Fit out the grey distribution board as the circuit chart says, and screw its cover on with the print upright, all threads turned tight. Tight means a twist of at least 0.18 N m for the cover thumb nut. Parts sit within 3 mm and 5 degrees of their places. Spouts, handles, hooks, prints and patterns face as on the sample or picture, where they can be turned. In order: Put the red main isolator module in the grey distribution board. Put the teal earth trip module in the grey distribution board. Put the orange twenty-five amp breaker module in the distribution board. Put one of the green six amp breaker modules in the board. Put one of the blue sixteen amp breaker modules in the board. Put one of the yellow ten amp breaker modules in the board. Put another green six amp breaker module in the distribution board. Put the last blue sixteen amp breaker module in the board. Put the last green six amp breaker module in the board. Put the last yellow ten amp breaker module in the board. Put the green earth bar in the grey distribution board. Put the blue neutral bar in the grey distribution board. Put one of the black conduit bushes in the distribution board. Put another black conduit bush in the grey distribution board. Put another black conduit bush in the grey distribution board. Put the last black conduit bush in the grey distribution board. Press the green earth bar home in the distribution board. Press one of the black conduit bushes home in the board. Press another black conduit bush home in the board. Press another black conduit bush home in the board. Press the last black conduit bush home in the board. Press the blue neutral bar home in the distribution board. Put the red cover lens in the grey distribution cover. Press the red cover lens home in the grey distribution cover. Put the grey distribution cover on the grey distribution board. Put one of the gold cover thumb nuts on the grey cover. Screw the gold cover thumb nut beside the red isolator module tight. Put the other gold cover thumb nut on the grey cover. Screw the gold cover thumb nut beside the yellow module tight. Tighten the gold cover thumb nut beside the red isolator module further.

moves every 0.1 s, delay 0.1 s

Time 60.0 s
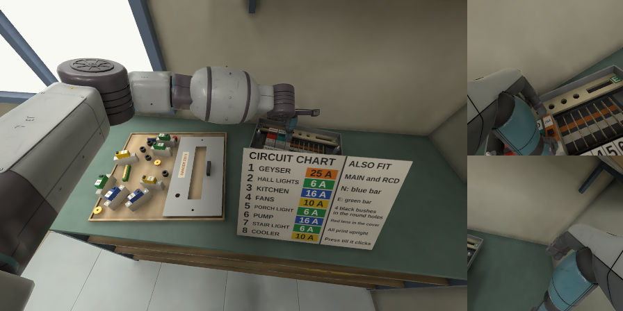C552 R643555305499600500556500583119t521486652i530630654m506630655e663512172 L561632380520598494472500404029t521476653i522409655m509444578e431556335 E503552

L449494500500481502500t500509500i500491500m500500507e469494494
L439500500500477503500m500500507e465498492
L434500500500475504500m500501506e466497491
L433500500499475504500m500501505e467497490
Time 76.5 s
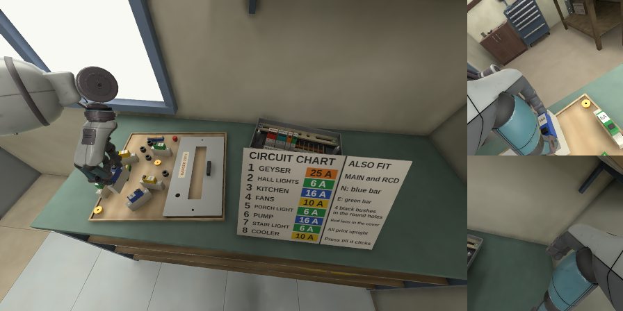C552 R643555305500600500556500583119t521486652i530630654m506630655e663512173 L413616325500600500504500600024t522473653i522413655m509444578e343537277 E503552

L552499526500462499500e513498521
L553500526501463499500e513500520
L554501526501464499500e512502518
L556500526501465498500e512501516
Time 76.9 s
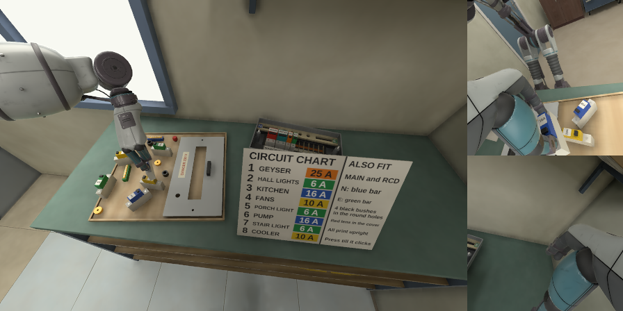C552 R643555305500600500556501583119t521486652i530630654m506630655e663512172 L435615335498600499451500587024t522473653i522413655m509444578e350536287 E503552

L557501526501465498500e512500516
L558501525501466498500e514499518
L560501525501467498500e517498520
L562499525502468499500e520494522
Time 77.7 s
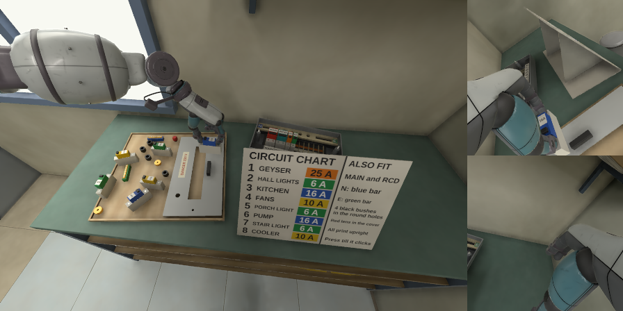C552 R643555305500600500556500583119t521486652i530630654m506630655e663512173 L486615356499600498400499507024t522473653i522413655m509444578e368531307 E503552

L555501517502476499500e543473528
L553499516502478499500e547468526
L551499514502479499500e546479524
L550501513502480499500e539503522
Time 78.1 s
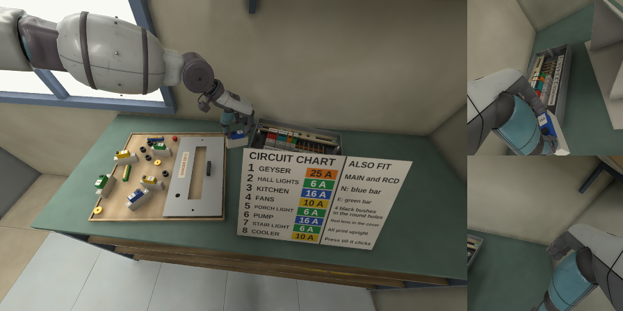C552 R643555305500600500556500583119t521486652i530630654m506630655e663512173 L510615363499600498404499471024t522473653i522413655m509444578e387519320 E503552

L554501514501478499500e539522523
L559500516501475499500
L564500516502473500500
L568500515502472500500e571512523
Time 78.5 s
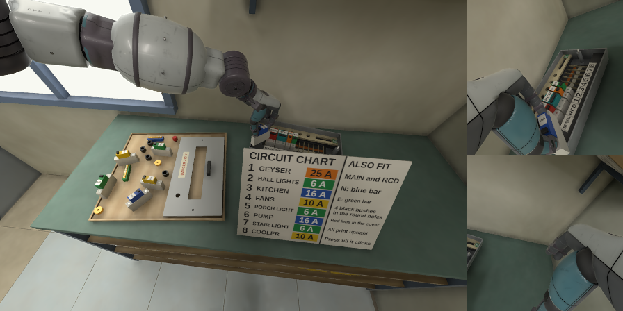C552 R643555305500600500556500583119t521486652i530630654m506630655e664512173 L534615369500600497419498441024t522473653i522413655m509444578e407523329 E503552

L568500513502472500500e574508518
L565501511502473500500e577508513
L555502509502476500500e569507507
L542509506502481500500e556510503
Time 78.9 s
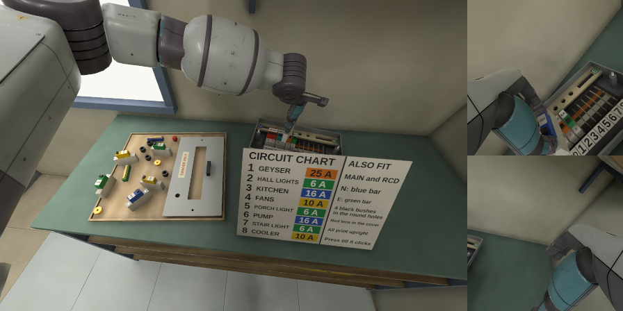C552 R643555305500600500556500583119t521486652i530630654m506630655e663512173 L561615374500600497450498414024t522473653i522413655m509444578e438527336 E503552

L527517504502488500500
L513527502502494500500
L504531501
L501529501e506516500
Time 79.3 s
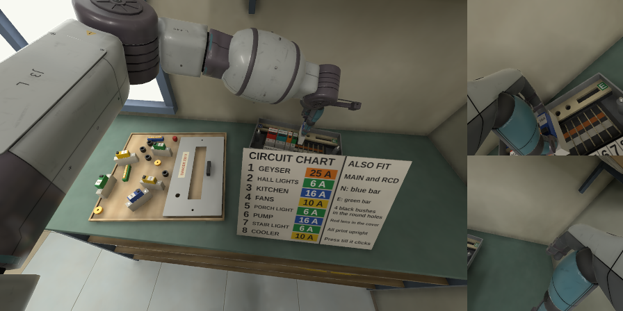C552 R643556305500600500556500583119t521486652i530630654m506630655e663512173 L574622376500600498468498405024t522473653i522413655m509444578e455533337 E503552

L500521500
L500512499
L500506499
hold
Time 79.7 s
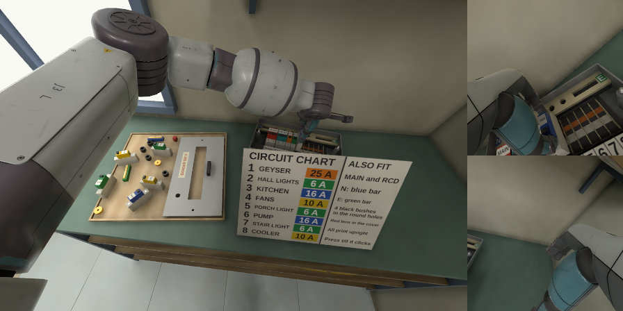C552 R643556305500600500556500583119t521486652i530630654m506630655e663512172 L574632376500600499468499405024t522473653i522413655m509444578e457539337 E503552

hold
L499503500500499500500
L498507501
L498508501
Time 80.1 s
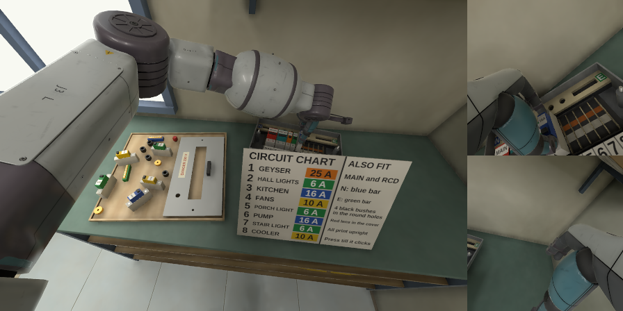C552 R643556305500600500556500583119t521486652i530630654m506630655e663512173 L574633376500600499469499405024t522473653i522413655m509444578e457539337 E503552

L499506501
L500506500
L500508500
L500511500e502505500
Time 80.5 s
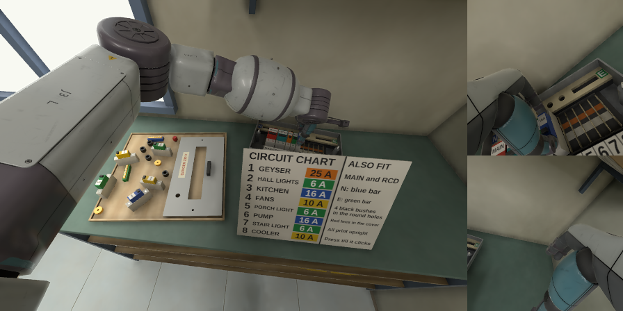C552 R643556305500600500556500583119t521486652i530630654m506630655e663512173 L574636377500600499469499405024t522473653i522413655m509444578e457542337 E503552

L500515500e503506500
L500519500e503510500
L499521501e501512499
L499522500e502512499
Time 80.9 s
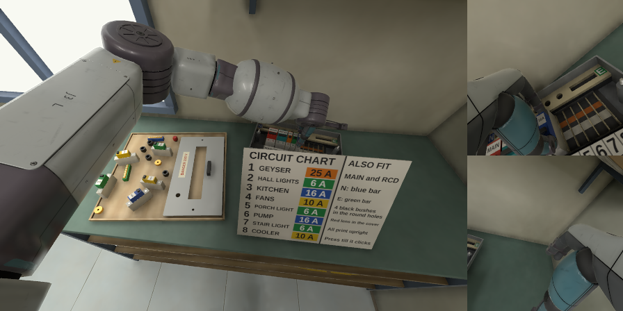C552 R643555305500600500556500583119t521486652i530630654m506630655e664512173 L574638377500600500469500405024t521473653i522414654m509444578e458543338 E503552

L499523500e502512499
L499522500e502510500
L499518500499500501500
L499509500
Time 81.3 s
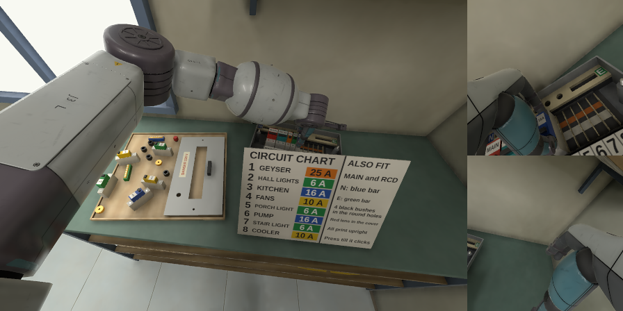C552 R644555305500600500556500583119t521486652i530630654m506630655e664512174 L575639378501600500469501405024t521473652i522414654m509444578e459544338 E503552

L499501500
L499499500
hold
hold
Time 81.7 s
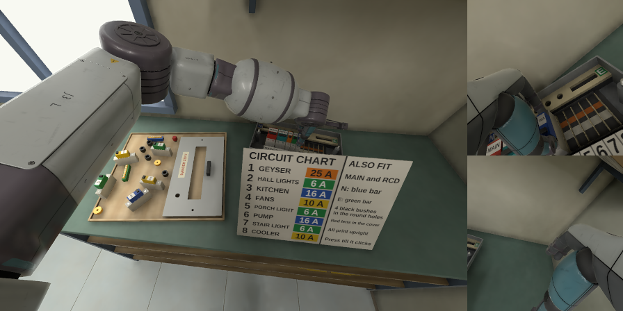C552 R643555305499600500556501583119t521486652i530630654m506630655e663512172 L574638376500600499469500405024t521473653i522414654m509444578e457543337 E503552

hold
L500500500t501488498i502512497
L500499500t500496499i500504499
L500497500t500501500i500499500
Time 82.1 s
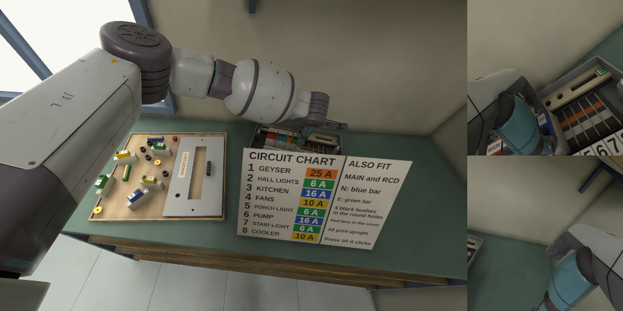C552 R643555305499600500556500583119t521486652i530630654m506630655e663512172 L574638377500600500469500405024t521473653i522413655m509444578e457543337 E503552

L500495500
L499491500t500501500e499492500
L497488500500501500500i500499500e495489500
L488483501500504500500t500503500i499497500e484486501
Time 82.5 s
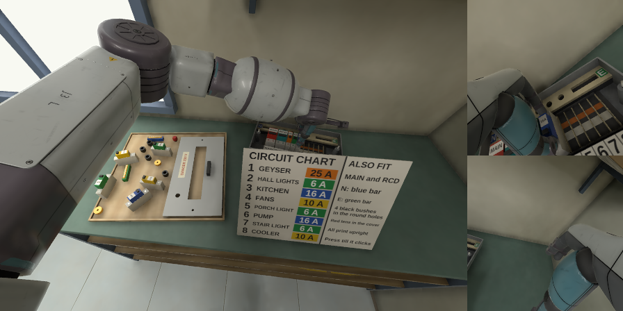C552 R643555305499600500556500583119t521486652i530630654m506630655e663512172 L574636377500600499469500405027t521475653i522411655m509444578e457541337 E503552

L476481502500507500500t500506500i499492500m500501504e470484501
L458485505500512500500t500509500i499490500m500502509e451485499
L445493506499517500500t500510500i500489500m500502509e438489496
L435499506499520500500m499500508e429489491
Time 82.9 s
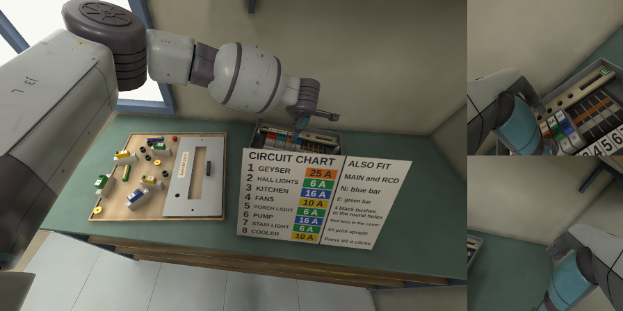C552 R643555305499600500556500583119t521486652i530630654m506630655e663512172 L563629378500600500459500409035t521481653i521404655m509445583e444535337 E503552

L431501505499521500500m499500506e427489486
L429500504499521500500e431487482
L429502502498521500500m500500502e437486479
L431500500499520500500e444483477
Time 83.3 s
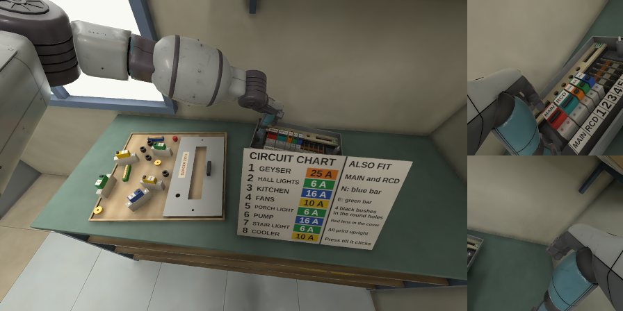C552 R643555305499600500556500583119t521486652i530630654m506630655e663512172 L535628380500600500433500426045t521488653i522397655m508446592e415530333 E503552

L432500498499518500500
L431501495498516500500
L429501494499515500500
L428502491499513500500e444512464
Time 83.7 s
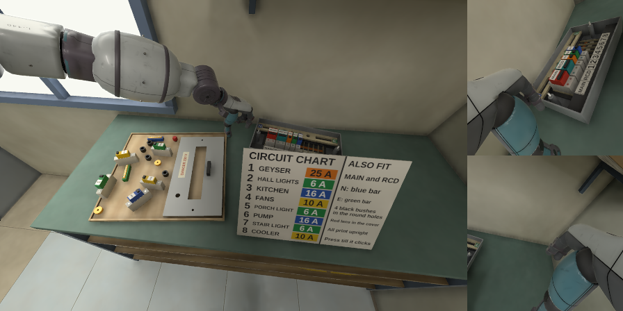C552 R643555305499600500556500583119t521486652i530630654m506630655e663512172 L506628380500600500416500446046t521488653i522397655m508446592e390525322 E503552

L429502489498511500500e446516461
L430501487499509500500e449517458
L430501486499508501500e454516457
L430501486499506501500e459514456
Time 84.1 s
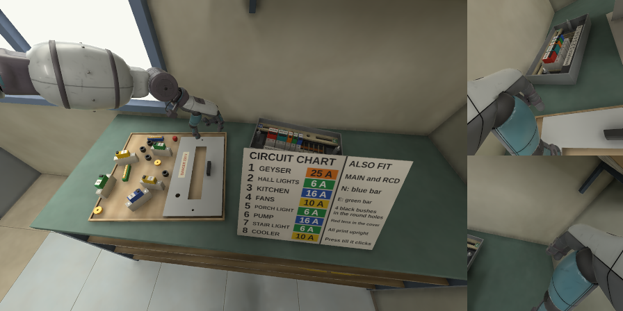C552 R643555305499600500556500583119t521486652i530630654m506630655e663512172 L475628376501600501408501461046t521488653i522397655m508446592e366531306 E503552

L429501485499505500500e462512454
L429501485499504500500e467510456
L429502485498503501500e471509457
L429501486499503501500e475507458
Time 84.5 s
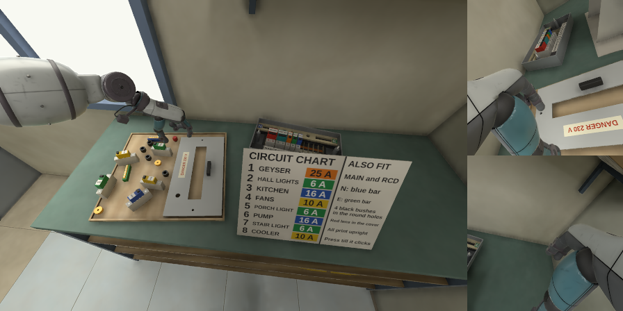C552 R643555305499600500556500583119t521486652i530630654m506630655e663512172 L445628371501600501405501469046t521488653i522397655m508446592e349536286 E503552

L430500486e478505458
L431502485499502501500e481505460
L432503486e485504466
L441505489499501500500e489504473
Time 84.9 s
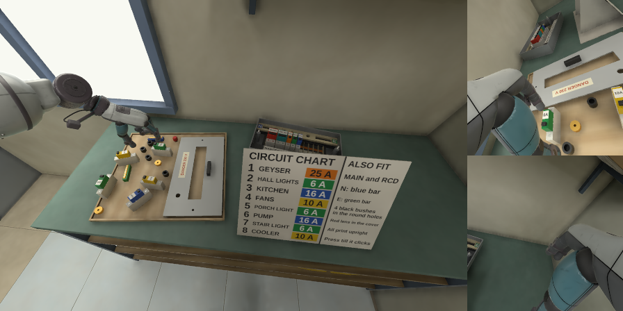C552 R643556305499600500556500583119t521486652i530630654m506630655e663512173 L415628365500600501404501472046t521488653i522397655m508446592e338539268 E503552

L453506491499501500500e493503481
L469506494
L484504498
L494502499
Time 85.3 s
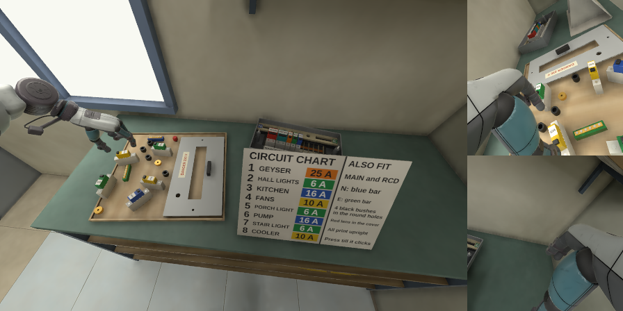C552 R643555305500600500556500583119t521486652i530630654m506630655e664512173 L395630362501600501404501474046t521488653i522397655m508446592e335540259 E503552

L499500500
hold
hold
L500506500t500497500i500501500
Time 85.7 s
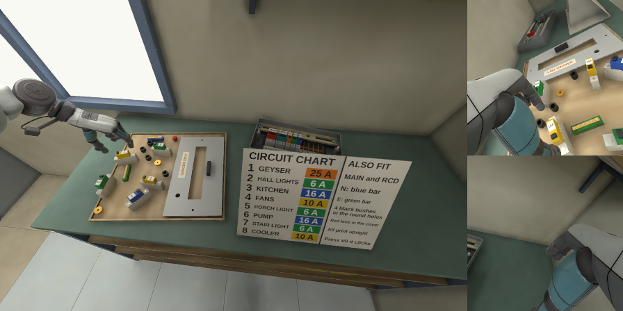C552 R643556305499600500556500583119t521486652i530630654m506630655e663512173 L393631361500600500404500474046t521488653i522397655m508446592e334541258 E503552

L500513500t500494500i500505500
L500518500t500491500i500508500
L500519501t500490500i500510500
L500514500t500489500i501510500
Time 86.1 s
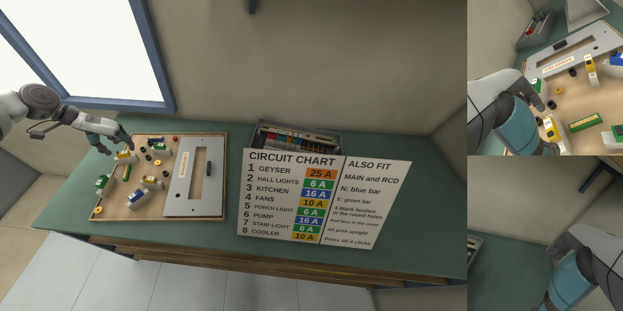C552 R643556305500600500556500583119t521486652i530630654m506630655e663512173 L393635361500600500404500474038t521482653i522402655m508446592e335542259 E503552

L500508500t500491500
L500504500500500501500t500498500i500505500
Lt500501500
Lt501495499i501509498m500500498
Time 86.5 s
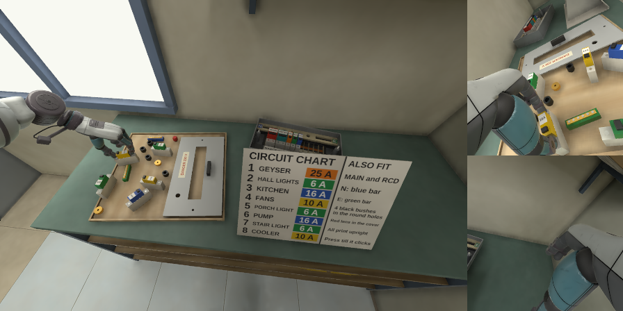C552 R643556305500600500556500583119t521486652i530630654m506630655e663512173 L393640362500600500404500473024t521473653i522410655m508446592e335543261 E503552

Lt501488498i502514497m500500496
Lt501485497i502515497
Lt501484497i502516497m500500496
Lm500500496
